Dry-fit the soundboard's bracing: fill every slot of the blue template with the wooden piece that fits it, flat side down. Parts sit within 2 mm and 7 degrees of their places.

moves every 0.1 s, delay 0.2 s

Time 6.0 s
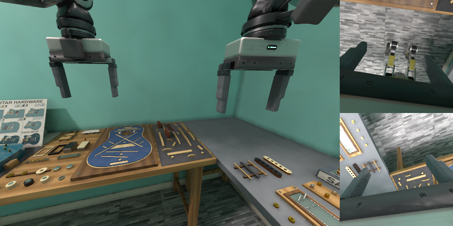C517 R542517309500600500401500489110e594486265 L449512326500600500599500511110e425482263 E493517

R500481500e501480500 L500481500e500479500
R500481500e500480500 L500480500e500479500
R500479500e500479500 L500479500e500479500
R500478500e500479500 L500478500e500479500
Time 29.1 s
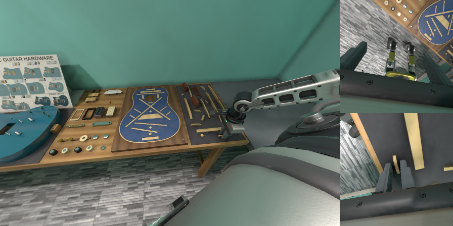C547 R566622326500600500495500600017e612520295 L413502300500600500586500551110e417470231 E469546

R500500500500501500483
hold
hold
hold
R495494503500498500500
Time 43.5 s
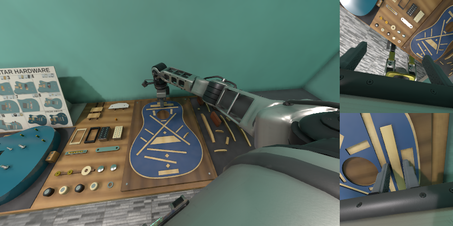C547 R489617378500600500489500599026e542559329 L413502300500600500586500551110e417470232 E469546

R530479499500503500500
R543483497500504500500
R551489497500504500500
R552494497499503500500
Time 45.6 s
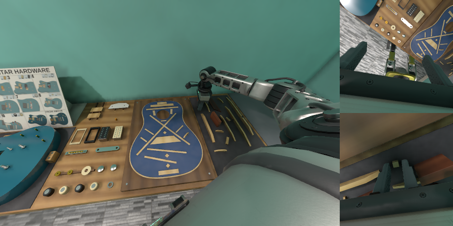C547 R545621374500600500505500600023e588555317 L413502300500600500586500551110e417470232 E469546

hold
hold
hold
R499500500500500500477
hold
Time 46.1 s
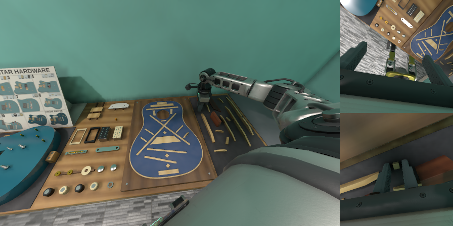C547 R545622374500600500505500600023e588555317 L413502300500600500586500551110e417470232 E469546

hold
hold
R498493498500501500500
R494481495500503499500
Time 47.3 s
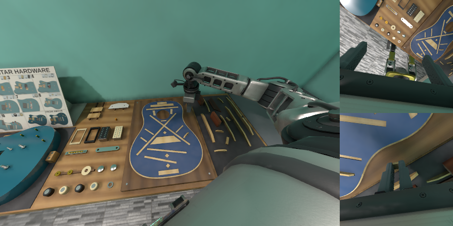C547 R522608354507600500532497595011e582557320 L413502300500600500586500551110e417470232 E469546

R460503464501515497500e469509510
R460506464502514497500e467501513
R464508467502513497500e466496513
R470510472501511497500e470500508
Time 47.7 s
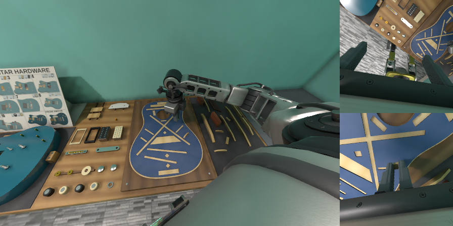C547 R505609339512599501551493586011e569562324 L413502300500600500586500551110e417470232 E469546

R478512480501509498500e477500505
R486513488501506499500e485501503
R493510494500503500500e493502501
R497505497
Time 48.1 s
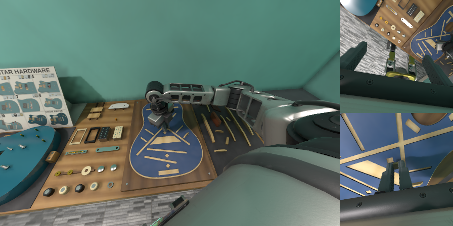C547 R495615329516599501562489578011e559561327 L413502300500600500586500551110e417470231 E469546

hold
R500500500
hold
R500501501
R500504500
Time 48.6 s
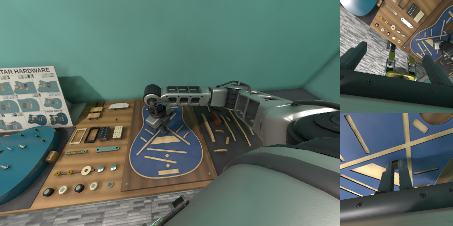C547 R495615329516599500562490578011e558562327 L413502300500600500586500551110e417470232 E469546

R499505500
R498503500499500501500
R498501500499500506500
R499502500500500513500
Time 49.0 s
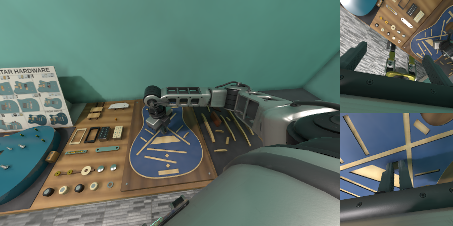C547 R494617329515599500562490578011e558562327 L413502300500600500586500551110e417470232 E469546

R500502500500500514500
R500501500500500508500
hold
hold
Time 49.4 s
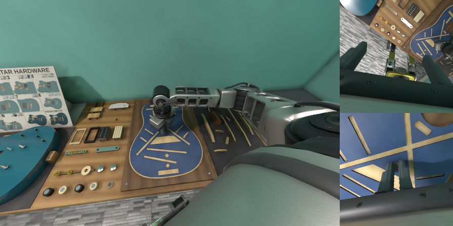C547 R494617329500600500563500578011e566562325 L413502300500600500586500551110e417470232 E469546

hold
R499500500500500500510
R499500500500500500509
hold
hold
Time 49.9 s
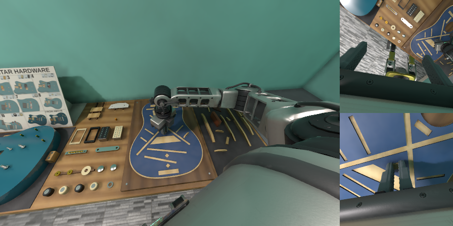C547 R494617329500600500563500578021e566562325 L413502300500600500586500551110e417470232 E469546

R503494501
R508482503500501500500
R520474506500503500500
R536475510500505500500
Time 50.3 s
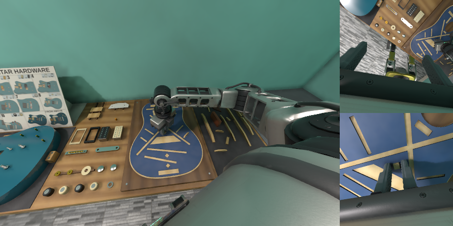C547 R495614329500600500563500577020e568561325 L413502300500600500586500551110e417470232 E469546

R547481513500507500500
R551486514500507500500
R553490514499507499500
R553493515499507499500
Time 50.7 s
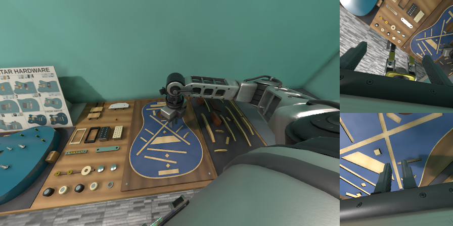C547 R510606333499600500569500572020e584552321 L413502300500600500586500551110e417470232 E469546

R553496515500507500500
R553498515500508500500
R554499515500508500500
R553501516500507500500
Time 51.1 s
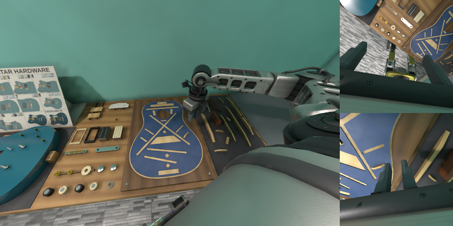C547 R536603340500600500577500563020e601540310 L413502300500600500586500551110e417470232 E469546

R553504516500507499500
R553507515500507499500
R553510515500507500500
R552513515500508500500
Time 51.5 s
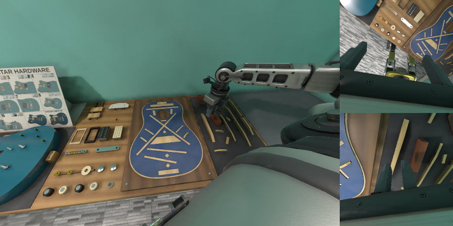C547 R556604346500600500583500556020e610529300 L413502300500600500586500551110e417470232 E469546

R547518513500507500500
R540522511501505500500
R528524508500504499500
R516522504
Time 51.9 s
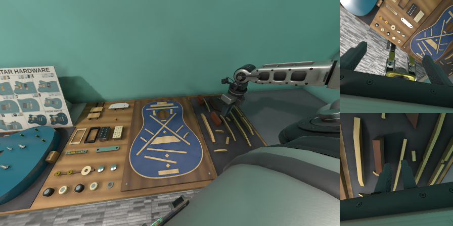C547 R577610352499600499588501547020e612525297 L413502300500600500586500551110e417470232 E469546

R506516502500501500500
hold
R500502500
hold
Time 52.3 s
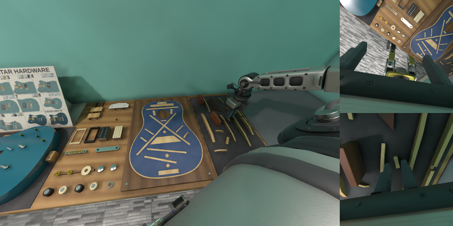C547 R583618354500600499590500544020e611527298 L413502300500600500586500551110e417470232 E469546

hold
R499503500
R499507500
R500509500
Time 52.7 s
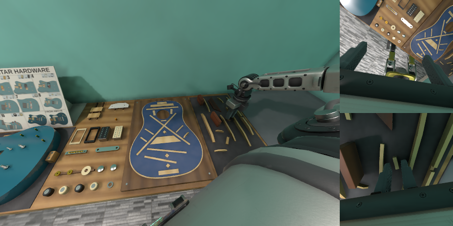C547 R583619354500600500590500544020e611527298 L413502300500600500586500551110e417470232 E469546

R500507500
hold
R500501500
hold
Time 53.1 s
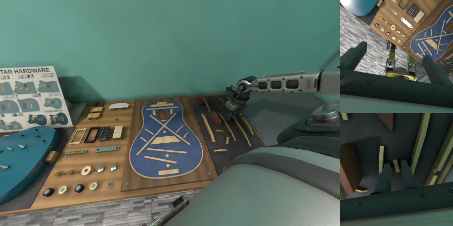C547 R583622354500600500590500544020e610529299 L413502300500600500586500551110e417470232 E469546

hold
R500500500500500500480
hold
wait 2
R498493500500499500500
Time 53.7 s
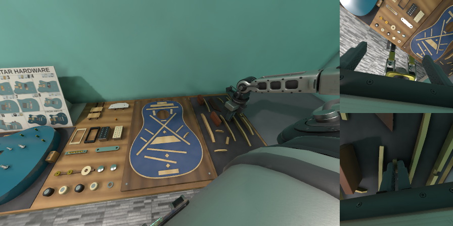C547 R583622354500600500590500544007e610529299 L413502300500600500586500551110e417470232 E469546

R494480500501498500500
R484469499501494499500
R471467498501488499500
R460472497501484499500
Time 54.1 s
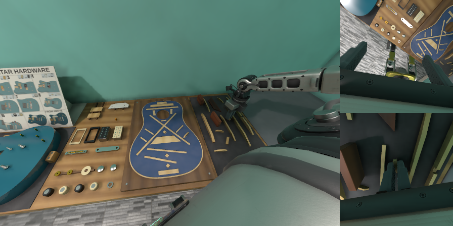C547 R581616354500600501589500546007e611526297 L413502300500600500586500551110e417470232 E469546

R454479497502483499500
R452485497502482499500
R452490497502482499500
R452494497502482498500
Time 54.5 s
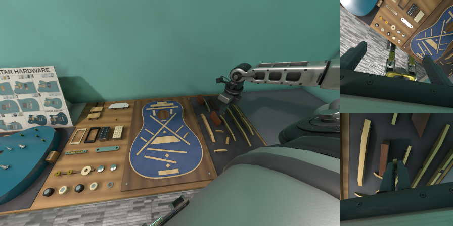C547 R561605352502600504573496568007e609530301 L413502300500600500586500551110e417470232 E469546

R452496497502482498500e480523523
R453499496502481498500e476521524
R453500497502481498500
R452502497502482498500
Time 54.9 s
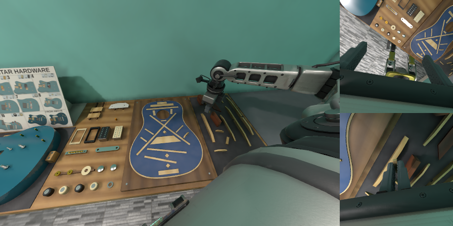C547 R541603351503600507552492585007e601540310 L413502300500600500586500551110e417470231 E469546

R452503497502482497500
R452506496501482497500
R452507496501482497500
R453509497501482497500
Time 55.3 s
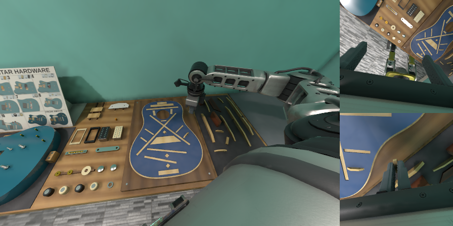C547 R523604350505599511530488595007e586550320 L413502300500600500586500551110e417470231 E469546

R453511497502482497500
R456513497502483497500
R462515497501486498500
R472516498501490499500
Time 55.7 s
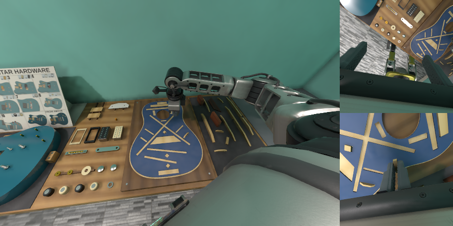C547 R503608349506599514503486599007e568557327 L413502300500600500586500551110e417470231 E469546

R483515499501493499500
R492511499
R498505500500499500500
R499501500
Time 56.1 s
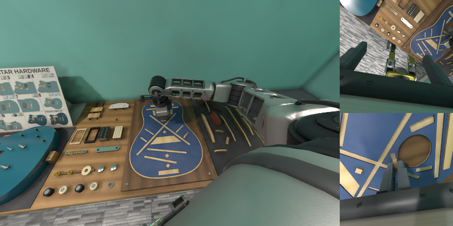C547 R492615348507598516489485598007e560560328 L413502300500600500586500551110e417470232 E469546

R500500500
hold
R500501500
R500503500
R500504499499500500500
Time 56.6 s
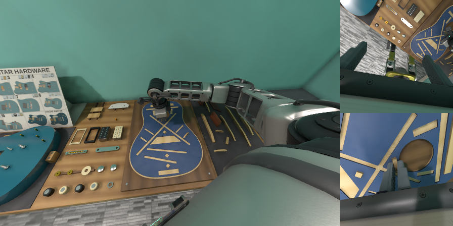C547 R492615348507598516489485598007e560560327 L413502300500600500586500551110e417470232 E469546

R499503498498500500500
R498502499494500502500
R499503500487500505500
R500503500487500507500
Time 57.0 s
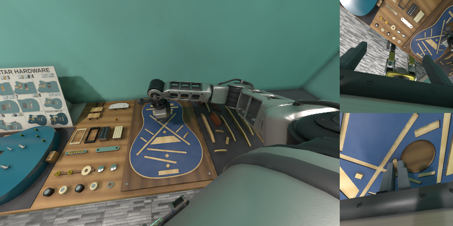C547 R492617348507599514489487599007e559560327 L413502300500600500586500551110e417470232 E469546

R499501500493500504500
R499500500
hold
hold
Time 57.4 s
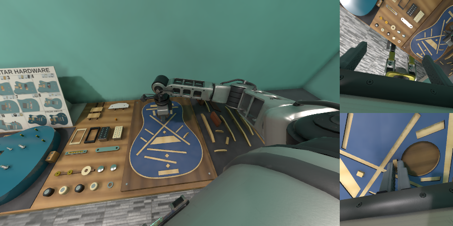C547 R492617348500600500490500599007e561561327 L413502300500600500586500551110e416470231 E469546

R499500500500500501510
R499500500500500501509
hold
hold
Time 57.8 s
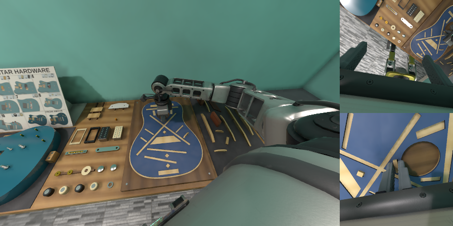C547 R492617348500600500489500599016e561561327 L413502300500600500586500551110e417470231 E469546

R504494500
R509484499500501499500
R520477496500502499500
R534478493500504500500
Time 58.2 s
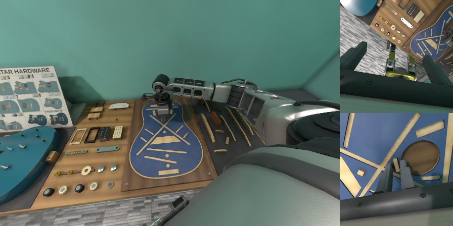C547 R494613347500600500490500600016e563559327 L413502300500600500586500551110e417470231 E469546

R544483492500505500500
R548488491500505500500
R549491490500505500500
R550495490499505500500
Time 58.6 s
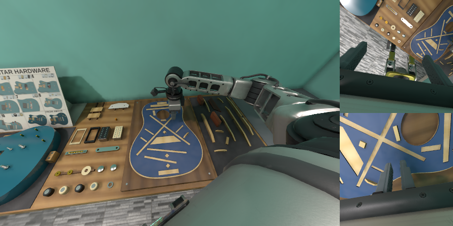C547 R510607344500600501496499600016e579553323 L413502300500600500586500551110e417470232 E469546

R551497490499505500500
R550500490500505500500
R550502490500505499500
R550504490500505499500
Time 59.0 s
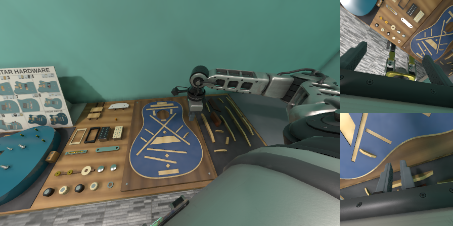C547 R532605340500600500504500600016e598543312 L413502300500600500586500551110e417470232 E469546

R550507491499505500500
R549510491499505500500
R544515491500505500500
R537519493500504500500
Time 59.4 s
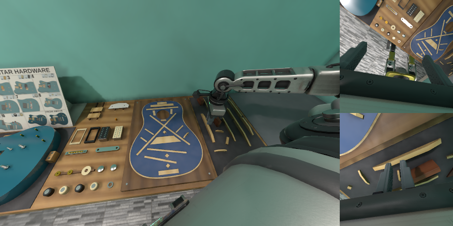C547 R553608336500600500511500599016e610529299 L413502300500600500586500551110e417470232 E469546

R526521495
R514520498500501500500
R505515499
R501507500
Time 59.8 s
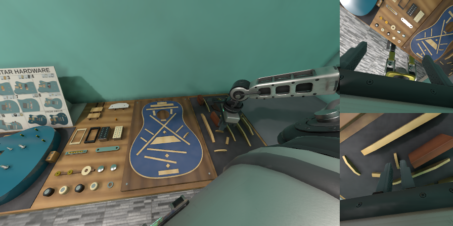C547 R565617333500600500515500599016e612523295 L413502300500600500586500551110e417470231 E469546

hold
hold
hold
R500503500
R500507500500501500500
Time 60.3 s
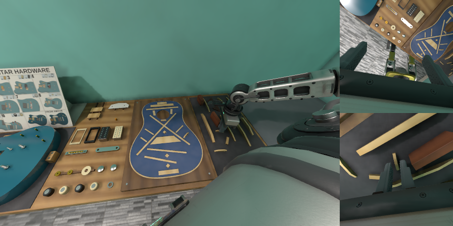C547 R565618333500600500515500599016e612524296 L413502300500600500586500551110e417470232 E469546

R500509500
R500509500
hold
R500502500
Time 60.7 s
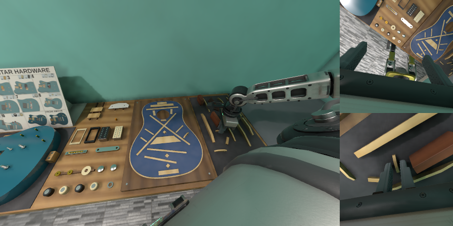C547 R565621333500600500516500599016e612525297 L413502300500600500586500551110e417470231 E469546

hold
hold
R500500500500500500484
hold
hold
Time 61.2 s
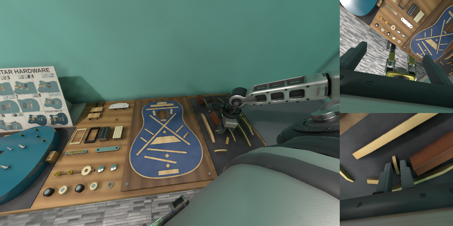C547 R565622333500600500516500599005e611526297 L413502300500600500586500551110e417470232 E469546

hold
R498492500
R495479499
R482472497500502499500
R465475495500505499500
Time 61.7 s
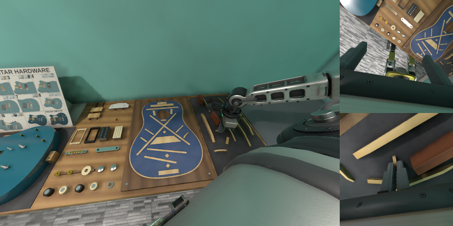C547 R564618333500600500516500599005e612524296 L413502300500600500586500551110e417470231 E469546

R451483493500507499500
R446489492500508498500
R445492492500508498500
R445495492500508498500e466540534
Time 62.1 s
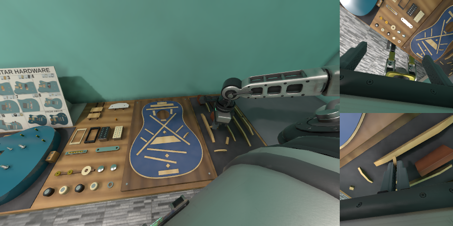C547 R548610331502600500524499597005e608534303 L413502300500600500586500551110e417470232 E469546

R444497492501508499500
R444499492501508499500
R445500491500508499500
R444501491500508499500
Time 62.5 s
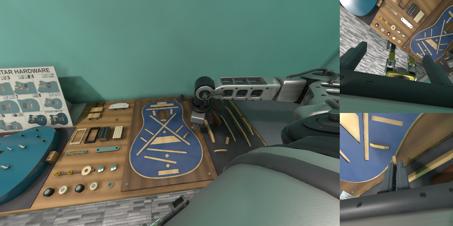C547 R525608327504600500535498594005e591550317 L413502300500600500586500551110e417470231 E469546

R444502491501508499500
R444503491501508498500
R445505491501508498500
R444506491501507499500e442503509
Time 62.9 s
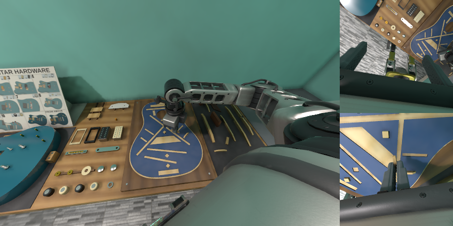C547 R501609324506600500546497589005e566562325 L413502300500600500586500551110e417470231 E469546

R448507492501507500500e447498506
R455507494501506500500
R466510495500505500500
R477510496500503500500
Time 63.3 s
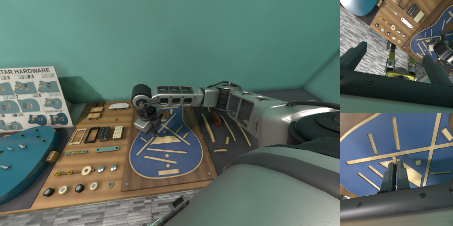C547 R479611321509600501555494583005e543563327 L413502300500600500586500551110e417470232 E469546

R488508498
R496504499
R499501500500500500500
hold
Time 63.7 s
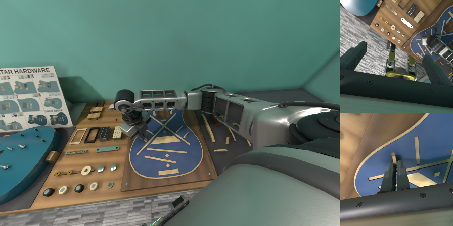C547 R470615319509600501558494581005e536564326 L413502300500600500586500551110e417470232 E469546

hold
R501503500
R500505500
hold
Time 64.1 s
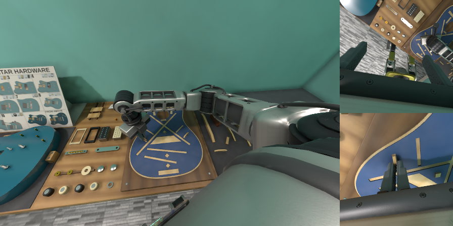C547 R470615319510600500558494581005e536564326 L413502300500600500586500551110e417470232 E469546

R498502499
R498502499498500502500
R499502501497501504500
R500502501499500507500
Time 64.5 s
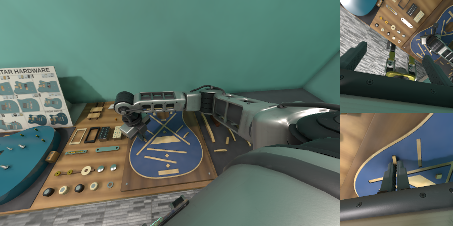C547 R469616319510600500558494581005e536565326 L413502300500600500586500551110e417470232 E469546

R500502501502500507500
R500501501502500505500
hold
hold
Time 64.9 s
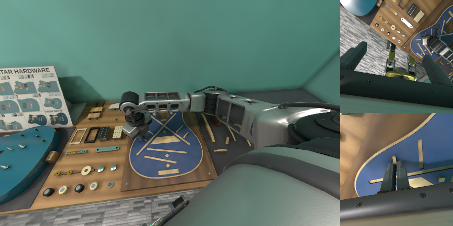C547 R470617319501600500559500581005e541566326 L413502300500600500586500551110e417470232 E469546

R500500501500500500517
hold
R500501500
hold
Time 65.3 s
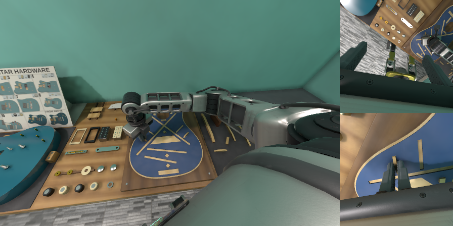C547 R470617320500600500559500581022e542566326 L413502300500600500586500551110e417470232 E469546

R501498499
R504487500500501500500
R510477502
R526477504500504500500
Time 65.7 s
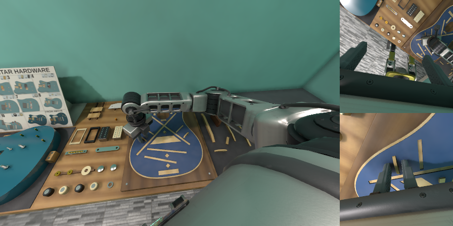C547 R470615319500600500559500581022e542565326 L413502300500600500586500551110e417470232 E469546

R542483506500506500500
R551489506500507500500
R554493505500507499500
R554495504500507499500
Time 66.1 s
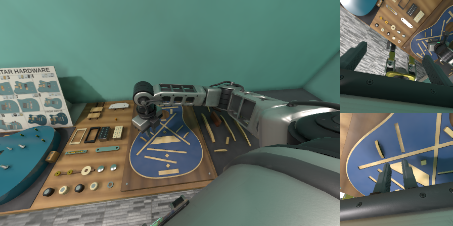C547 R486607322499600500565500576022e557561327 L413502300500600500586500551110e417470232 E469546

R554496503500508500500
R554498501499508500500
R554499501499508499500
R554500500500507499500
